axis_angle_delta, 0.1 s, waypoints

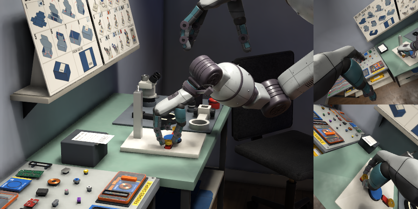R 743 146 50, 1 0 -100, 97 25 1, 8, tips 16 38 153, 27 78 156, 8 55 88. L 567 445 426, 0 0 -100, -100 0 0, 119, tips 22 14 152, 30 -130 154, 6 -130 154. Base. Camera 436 1715 662, 21 -93 -30, -98 -22 1

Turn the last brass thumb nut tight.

right position: -0.1 0.0 0.0; rotation: 0.60 0.80 -0.06 0.5; gripper: 1.5; thumb: 0.4 -0.5 0.0; index: -0.3 0.5 0.0; middle: 0.0 0.0 -0.1
left position: 0.0 0.0 0.0; rotation: 0.57 0.63 0.53 0.2
base: 0.0 0.0 0.0
